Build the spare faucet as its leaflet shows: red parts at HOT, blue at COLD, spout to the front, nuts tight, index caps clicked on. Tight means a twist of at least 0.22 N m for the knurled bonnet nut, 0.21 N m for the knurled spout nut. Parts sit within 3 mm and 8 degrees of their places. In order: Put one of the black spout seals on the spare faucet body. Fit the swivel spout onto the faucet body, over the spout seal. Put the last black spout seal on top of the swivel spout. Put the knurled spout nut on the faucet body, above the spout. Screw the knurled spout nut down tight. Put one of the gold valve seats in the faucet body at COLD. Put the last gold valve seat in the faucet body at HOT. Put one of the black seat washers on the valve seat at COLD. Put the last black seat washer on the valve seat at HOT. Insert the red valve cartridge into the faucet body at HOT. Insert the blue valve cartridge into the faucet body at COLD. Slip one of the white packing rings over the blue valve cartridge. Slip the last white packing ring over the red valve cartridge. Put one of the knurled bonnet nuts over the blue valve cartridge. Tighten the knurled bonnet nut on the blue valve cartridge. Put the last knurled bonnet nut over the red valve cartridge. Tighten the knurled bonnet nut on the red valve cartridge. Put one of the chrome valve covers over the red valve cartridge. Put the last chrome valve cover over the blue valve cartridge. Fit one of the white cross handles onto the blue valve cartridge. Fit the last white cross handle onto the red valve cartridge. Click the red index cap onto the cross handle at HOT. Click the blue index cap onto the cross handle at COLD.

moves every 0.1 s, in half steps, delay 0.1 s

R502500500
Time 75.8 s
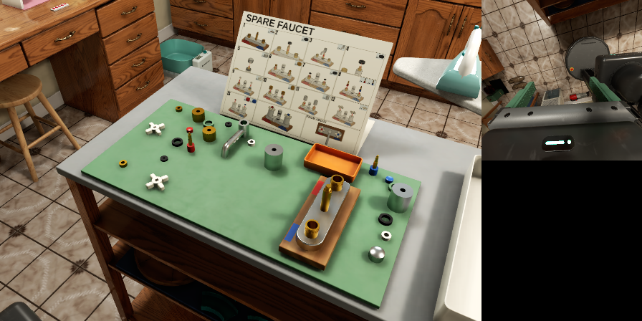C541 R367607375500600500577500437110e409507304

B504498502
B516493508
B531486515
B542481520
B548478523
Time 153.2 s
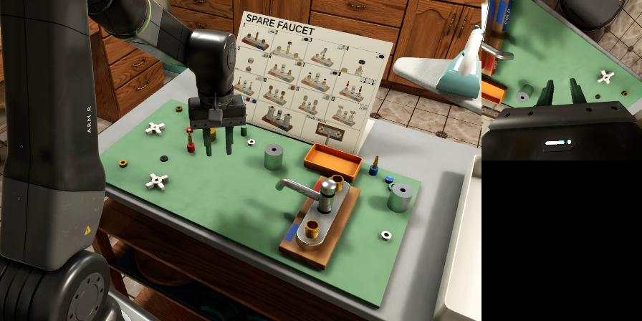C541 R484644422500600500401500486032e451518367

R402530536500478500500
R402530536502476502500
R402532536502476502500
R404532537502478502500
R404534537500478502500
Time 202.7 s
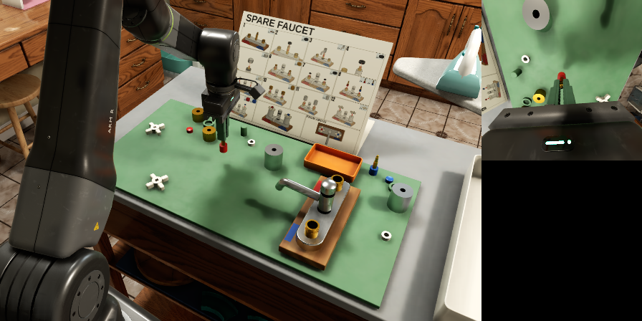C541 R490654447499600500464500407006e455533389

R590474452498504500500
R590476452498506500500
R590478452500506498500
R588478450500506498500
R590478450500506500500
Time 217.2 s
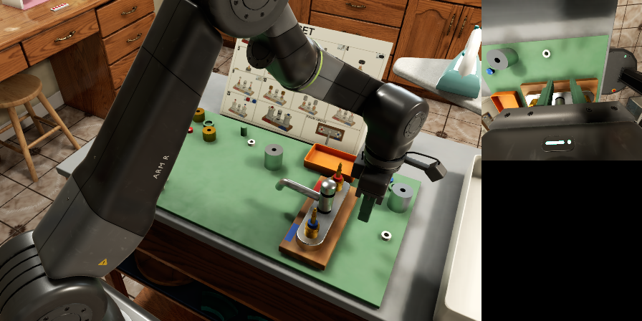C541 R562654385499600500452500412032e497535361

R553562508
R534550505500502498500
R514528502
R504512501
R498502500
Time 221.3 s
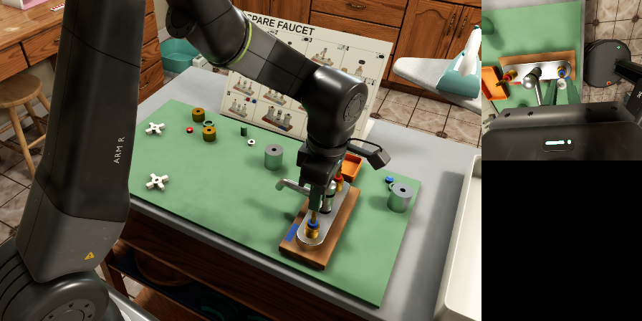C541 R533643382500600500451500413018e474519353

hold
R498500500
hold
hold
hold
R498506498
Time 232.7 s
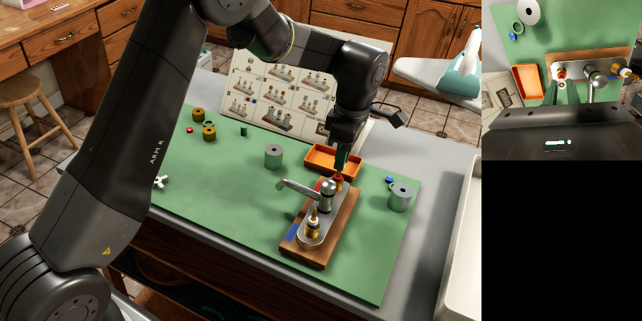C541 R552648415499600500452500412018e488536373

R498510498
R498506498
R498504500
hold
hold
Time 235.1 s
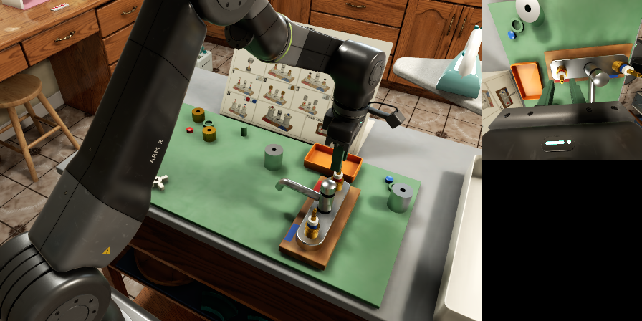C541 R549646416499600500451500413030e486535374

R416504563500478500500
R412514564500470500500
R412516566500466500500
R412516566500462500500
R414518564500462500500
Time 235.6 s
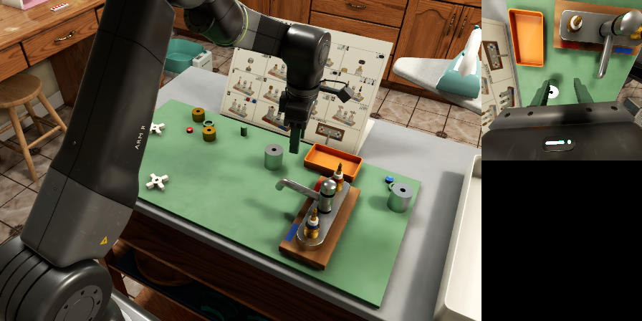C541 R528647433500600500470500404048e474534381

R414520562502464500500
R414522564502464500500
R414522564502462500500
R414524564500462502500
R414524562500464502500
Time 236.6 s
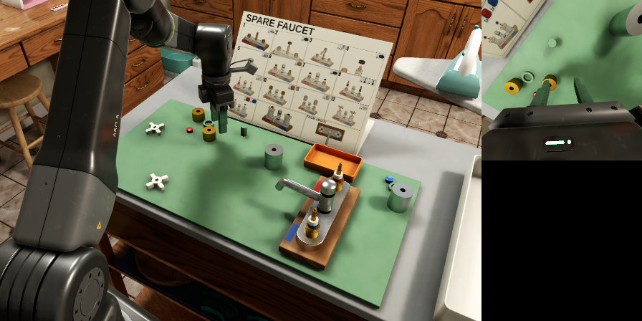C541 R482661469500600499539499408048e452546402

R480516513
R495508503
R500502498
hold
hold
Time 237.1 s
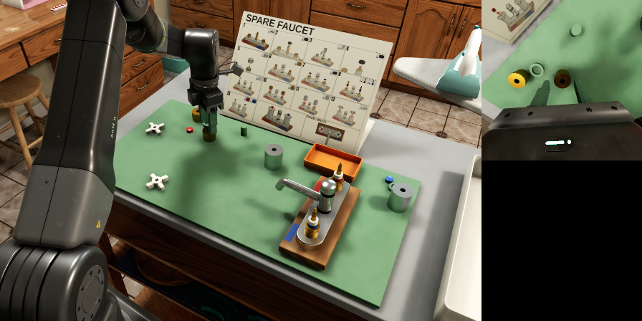C541 R476666474500600500546500411048e449549406

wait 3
R503498496
hold
R503498496
hold
hold
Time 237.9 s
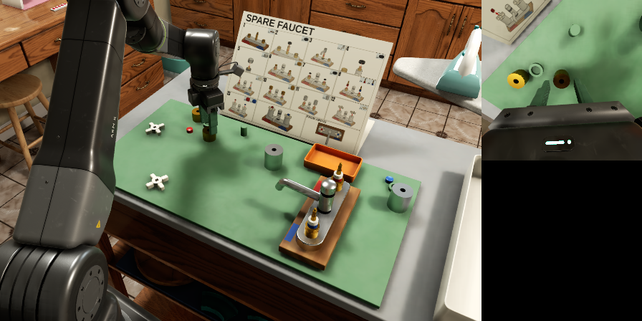C541 R477666473500600500546500411048e449549406

R500516498
R500530498
R500532498
R500524498
R500514498
R500506498
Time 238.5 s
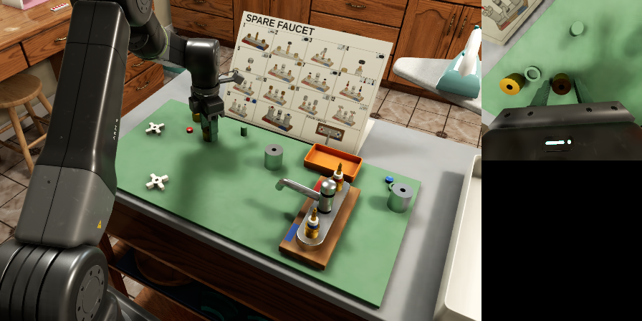C541 R477672473500600500546500411048e450553408

hold
R501500496
R500500498500500500460
R500498498500500500460
R500498498500500500460
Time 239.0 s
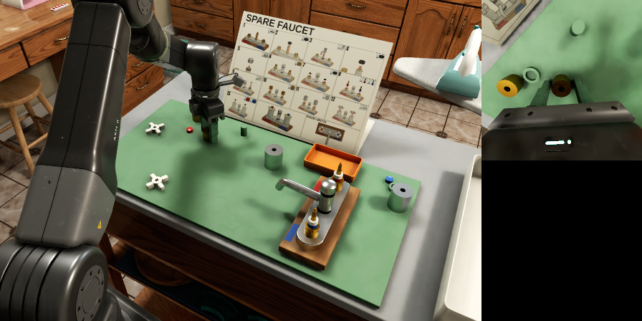C541 R477673473500600500546500411048e450553409

R500498498500500500462
hold
hold
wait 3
R511484479500488500500
R524468459500476500500
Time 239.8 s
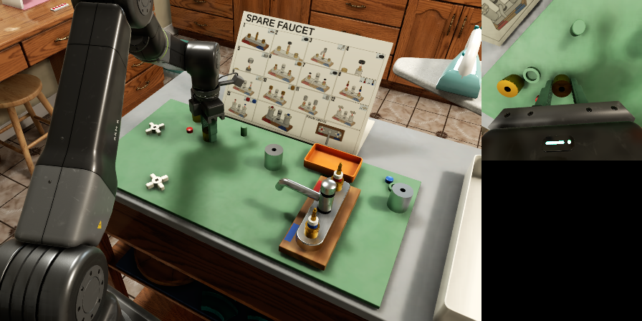C541 R477673473500600500547500412035e450552408

R539458439502470500500
R547458424500466500500
R552460417500462500500
R553462415498462500500
R553464415498462500500
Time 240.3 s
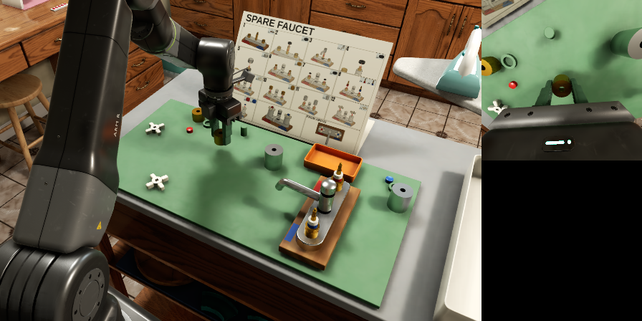C541 R487664457500600501569500428035e455541397

R553466415500462500500
R553466415500464500500
R553466415498464500500
R553468415498462500500
R555470413500462500500
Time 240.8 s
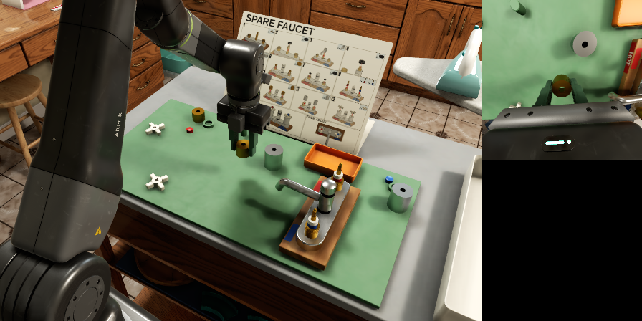C541 R501655434500600500590500456035e462530382

R555470413500462500500
R553470413500462498500
R553472415498462498500
R553472415498462500500
R553474415498464500500
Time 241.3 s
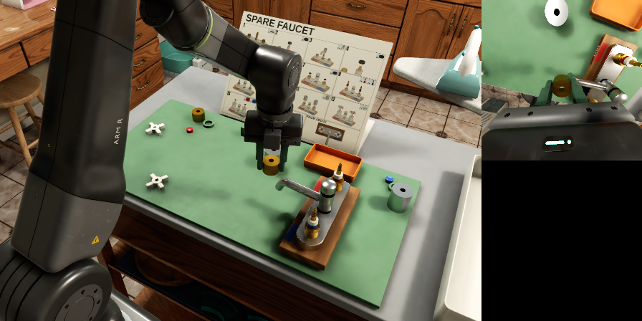C541 R517647409500600500600500494035e468522365

R553474413500464500500
R553478415500462498500
R550482418500464498500
R540490435498474500500
R529500454498484500500
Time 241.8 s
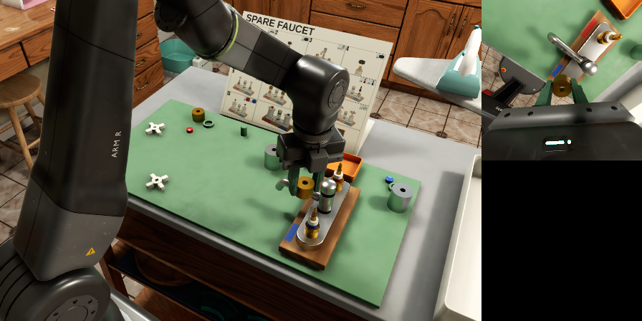C541 R530641388500600501597500525035e472519355

R514506476
R503504490
R498502500
hold
R498500500
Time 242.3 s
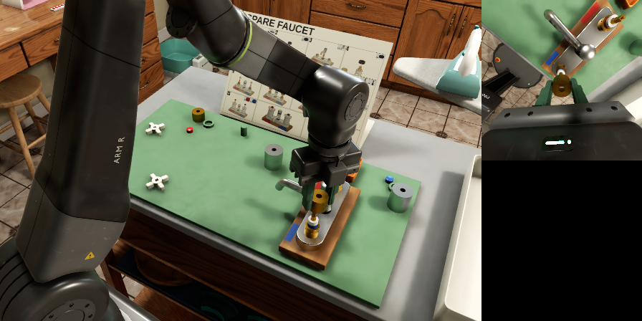C541 R534642382500600500595500532035e474519353

hold
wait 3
R498498500500498500500
R496500501
hold
R496498499
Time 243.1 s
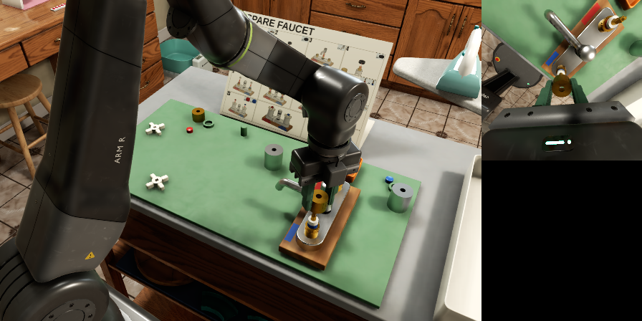C541 R534643382500600500595500532035e474519353

hold
hold
R498510500
R498522500
R498530498
R496530497
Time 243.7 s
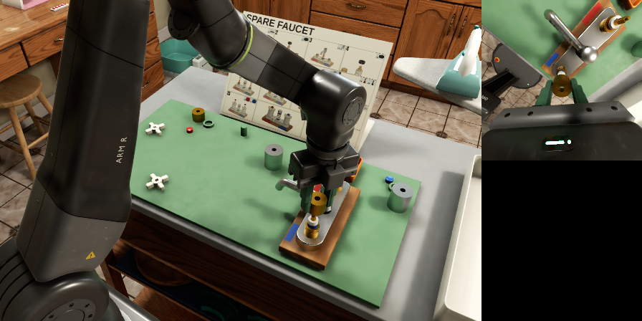C541 R534645382500600500595500532035e476520354

R496526497
R498520500
R498514500
R498510500
R498512500
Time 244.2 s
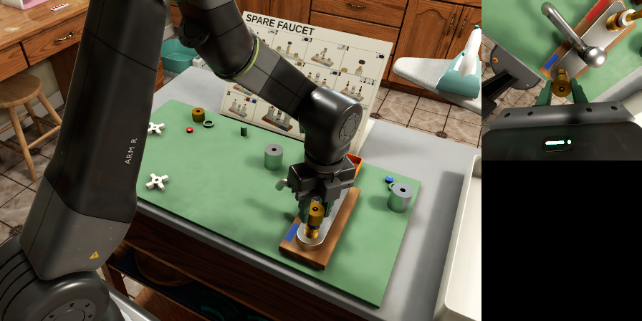C541 R533652382499600500595501532035e479523357

R498514498
R498512498
R498508498
R498506500
R498506500
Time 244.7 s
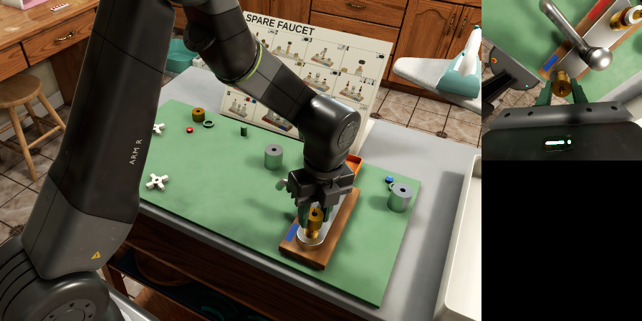C541 R533655382500600500595500532035e481524359

R498504500
R498502498
R498500498
hold
hold
R498500500500546498500
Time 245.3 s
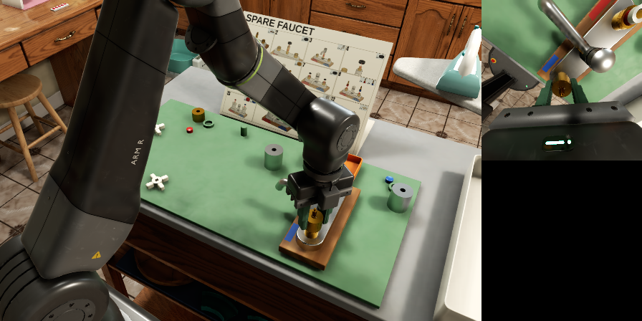C541 R533657382500600500595500532035e482525359

R498500500500590498500
R498500500500606500500
R498500498500608500500
R498500498500610500500
R498500498500610500500
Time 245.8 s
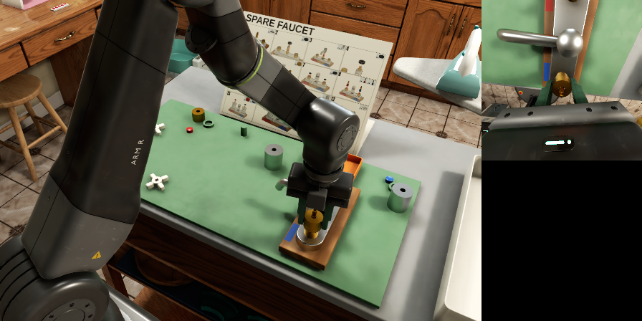C541 R533657382500600500592500461035e482525359

R498500500500608500500
R498500500500608500500
R498500500500608500500
R498500500500608500500
R498500500500608500500
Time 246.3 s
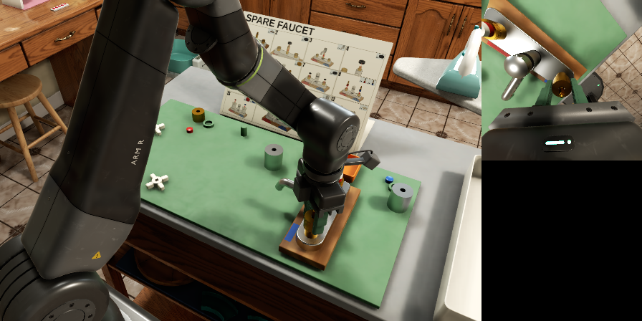C541 R533657382500600500515500401035e482525359

R498500500500610500500
R498500500500610500500
R498500500500608500500
R498500500500608500500
R498500500500608500500
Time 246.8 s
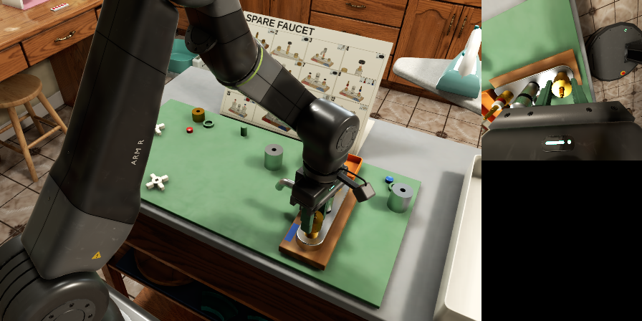C541 R533657382500600500424500435035e482525359

R498500500500608500500
R498500500500608500500
R498500500500608500500
R498500500500602500510
R498500500500564500509
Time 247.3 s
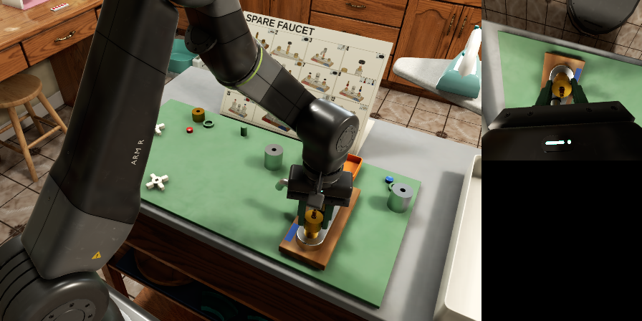C541 R533657382500600500405500530035e482525359

R498500500500524500500
hold
hold
hold
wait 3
R498498498500456500500
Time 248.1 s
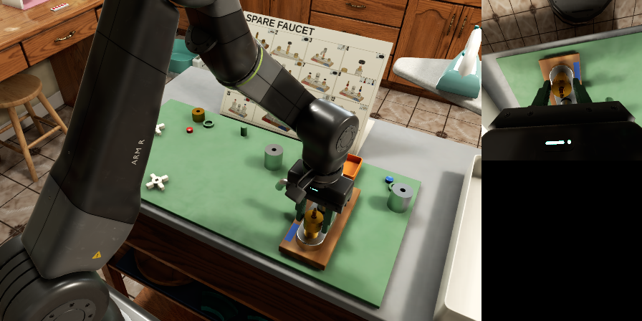C541 R533657382500600500417500556044e482525360

R498498498500412500500
R498498500500394500500
R498498500500394500500
R498498500500394500500
R498500498500394500500
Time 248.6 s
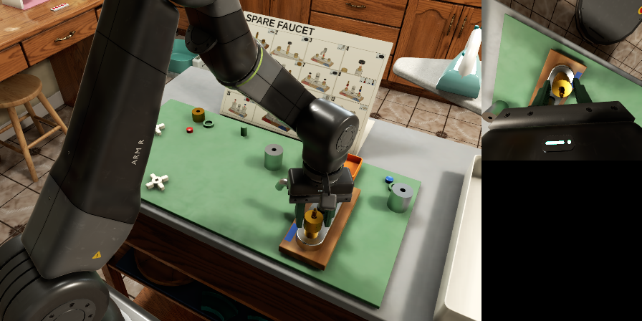C541 R533657382500600500402500478044e482525360

R498500498500394500500
R498498498500394500500
R498498500500394500500
R498498500500394500500
R498498500500394500500
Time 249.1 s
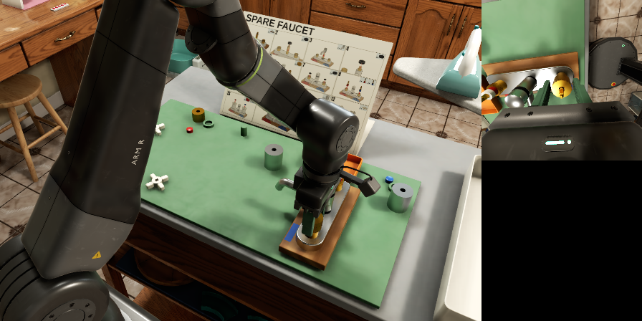C541 R533657382500600500456500410044e482525360

R498498500500394500500
R498498498500394500500
R498498498500394500500
R498498498500394500500
R498500500500394500500
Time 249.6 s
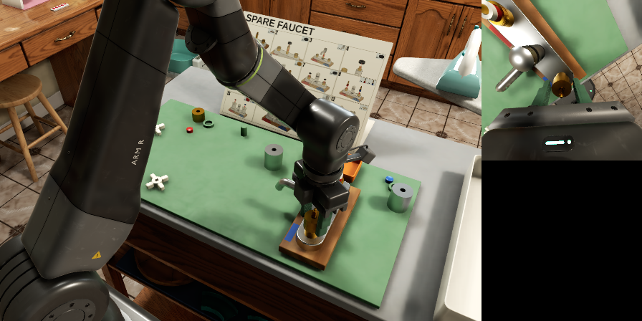C541 R533657382500600500560500420044e482525359

R498500500500394500500
R498498500500394500500
R498498498500394500500
R498498498500394500500
R498498500500394500500
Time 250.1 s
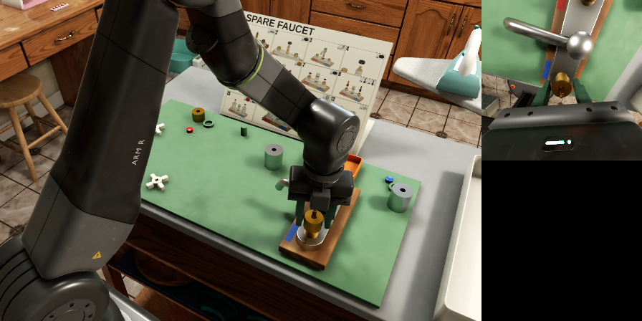C541 R534657382500600500600500496044e482525359

R498498500500394498500
R496498499500394498500
R496498497500394500500
R498498498500394500500
R500500498500394500500
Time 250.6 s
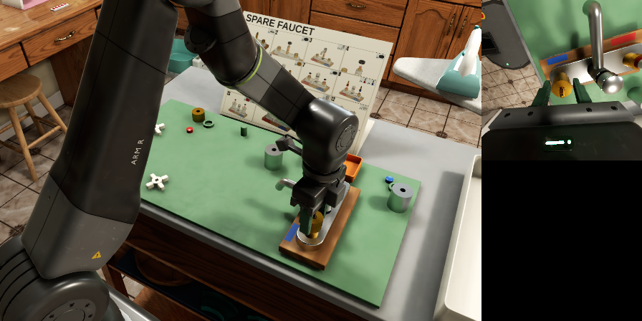C541 R533657382500600500558500582044e482525359

R498498500500394500500
R498498500500402500500
R498498500500438500500
hold
hold
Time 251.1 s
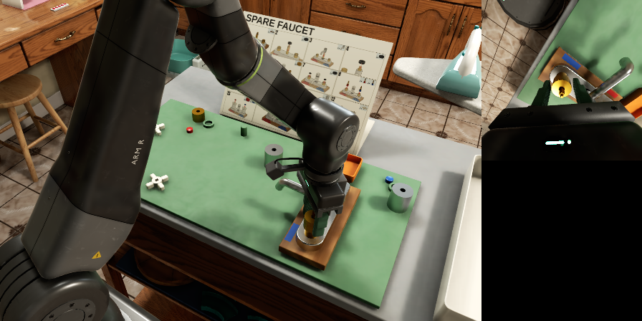C541 R533657382500600500476500597044e482525360

R498500498502500500460
R498498498502500500460
R498498498500500500460
R498498500
R498500498500500500490
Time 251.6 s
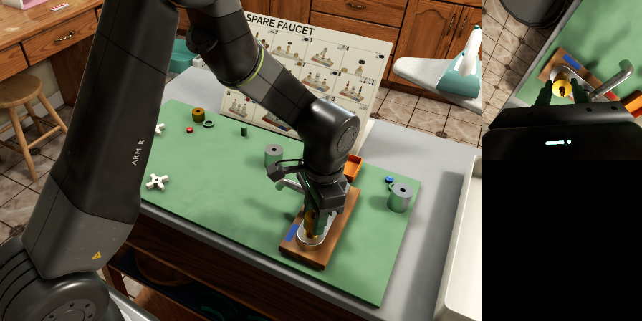C541 R533657382500600500474500597035e482525359

R498500500500500500490
R498500500500508500490
R498500500500544500500
R498500498500584500500
R498500498500602500500
R498500500498606500500
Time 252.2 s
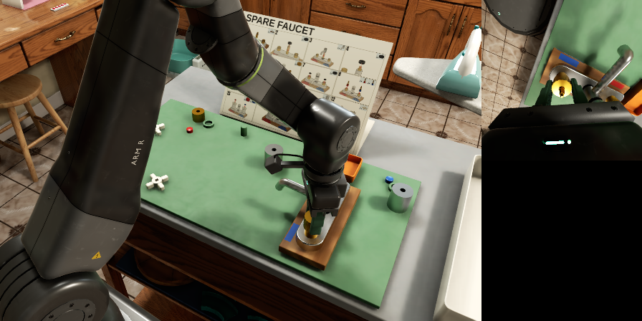C541 R533657382500600501506499600035e482525359

R498500500498606500500
R498500500500606500500
R498500500500606500500
R498500500500606500500
R498500500500606500500
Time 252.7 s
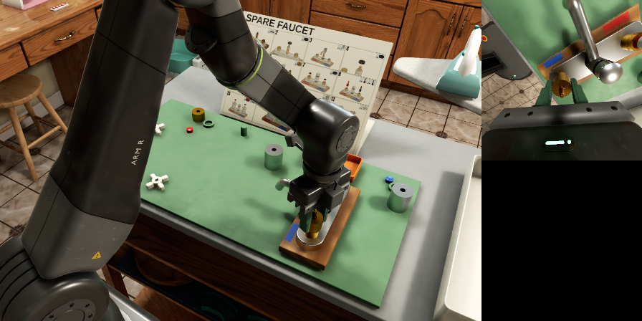C541 R533657382500600500587500550035e482525359

R498500500500606500500
R498500500500606500500
R498500500500606500500
R498500500500608500500
R498500500500608500500
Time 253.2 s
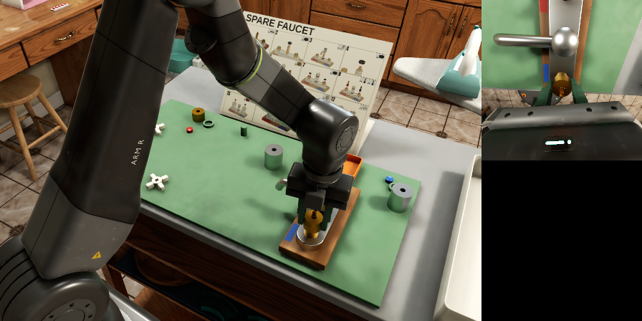C541 R533657382500600500589500454035e482525359

R498500500500606500500
R498500500500606500500
R498500500500606500500
R498500500500606500500
R498500500500606500500
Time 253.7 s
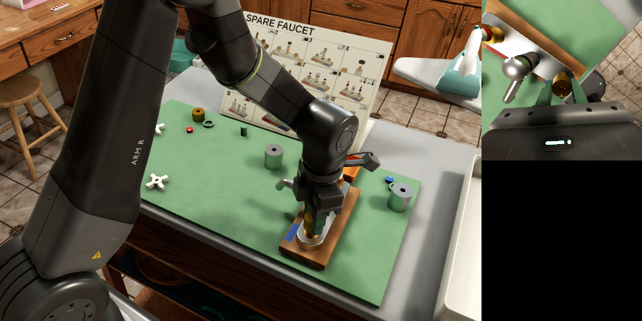C541 R533657382500600500510500400035e482525360

R498500500500606500500
R498500498500606500500
R498500498500606500500
R498500498500606500500
R498500500500606500500
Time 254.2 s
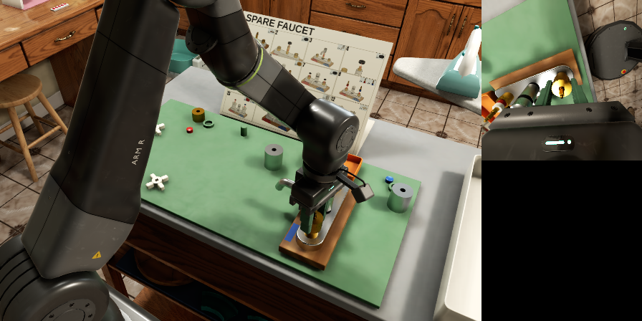C541 R533657382500600500422500437035e482525360

R498500500500606500500
R498500498500606500500
R498500498500606500500
R498500498500600500510
R498500498500562500509
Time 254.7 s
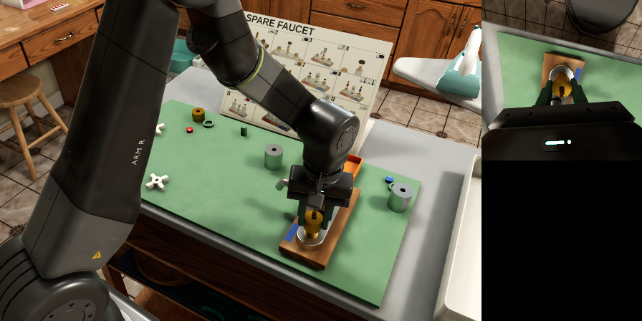C541 R533657382500600500405500531035e482525360

R498500498500522500500
hold
R498498500
hold
hold
hold
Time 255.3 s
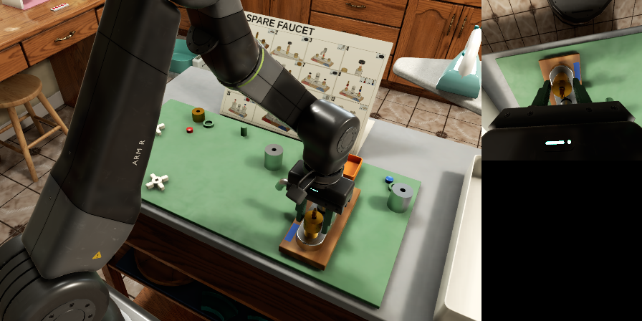C541 R533657382500600500417500556044e482525360

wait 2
R498498498500456500500
R498498498500412500500
R498500500500396498500
R498500500500394498500
R498498500500394500500
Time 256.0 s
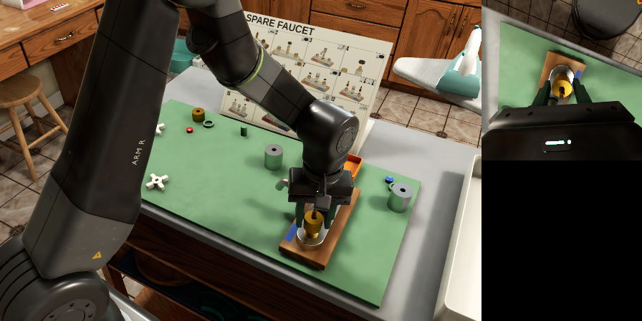C541 R533658382500600500401500488044e482525360

R498498498500394500500
R498498498500394500500
R498498500500394500500
R498498500500394500500
R498500500500394500500
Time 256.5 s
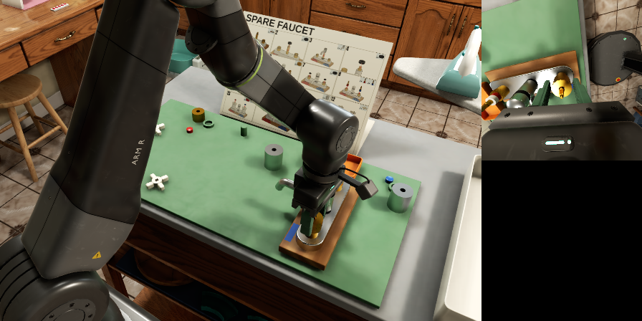C541 R533657382500600500448500415044e482525360

R498500498500394500500
R498498498500394500500
R498498498500394500500
R498498500500394500500
R498498500500394500500
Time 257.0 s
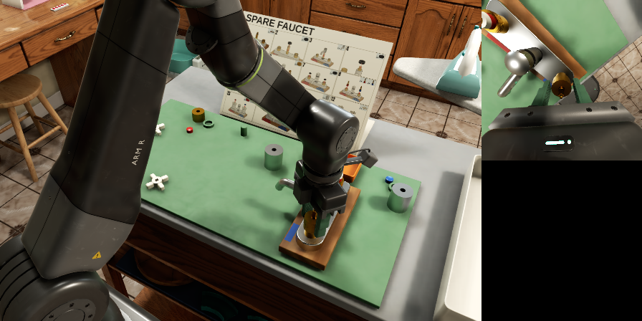C541 R533657382500600500543500410044e482525359

R498498500500394500500
R498498500500394500500
R498500498500394500500
R498500498500394500500
R498498500500394498500
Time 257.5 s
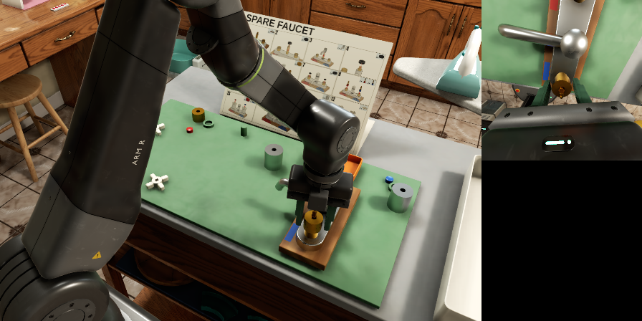C541 R533658382500600500599500487044e482525360

R498498500500394498500
R496498497500394500500
R498498498500394500500
R498498500500394500500
R498500500500394500500
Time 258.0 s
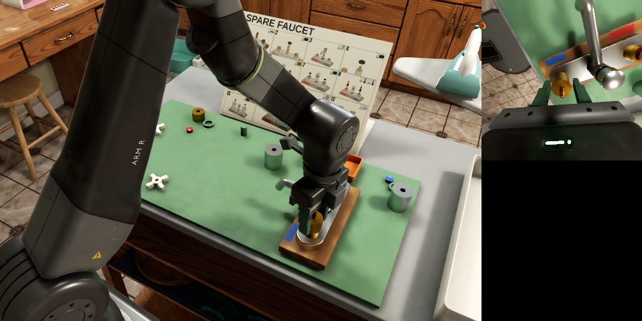C541 R533657382500600500565500576044e482525360

R498500500500394500500
R498498498500396500500
R498498498500402500500
R498498500502438500500
R498498500502478500500
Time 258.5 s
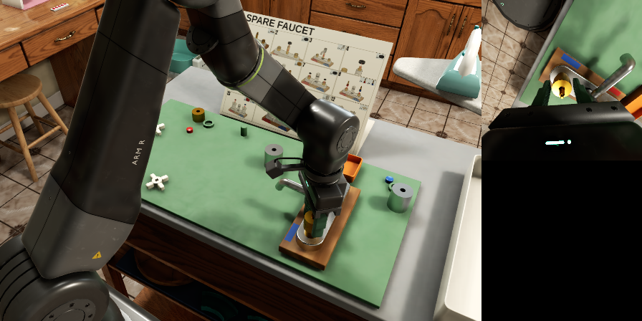C541 R533657382500600500478500598044e482525360

hold
R498498498500500498460
R498500498500500498460
R498500500500500500460
hold
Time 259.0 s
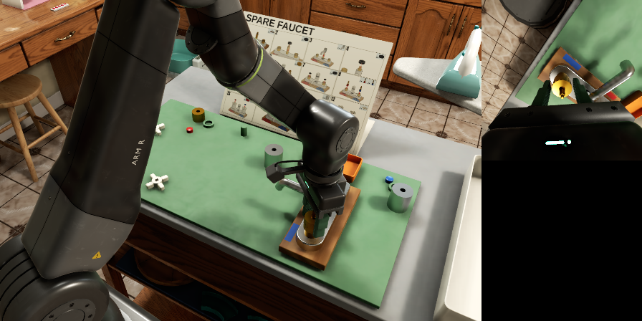C541 R533658382500600500474500597044e482525359

R498498500
R498498498500500500490
R498498498500508500490
R498498500500544500490
R498498500500584500500
